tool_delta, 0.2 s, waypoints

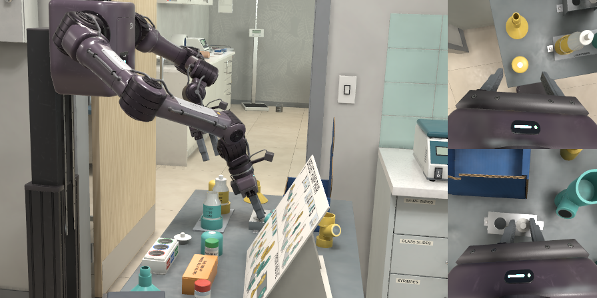R 120 566 1707, 42 91 0, -1 0 -100, 30. L -27 469 1997, 30 94 -13, -40 0 -92, 82. Base. Camera 1471, 1 22 98, 100 -3 0

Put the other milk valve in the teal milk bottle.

R500500500500500500482 L500500500 B500500500
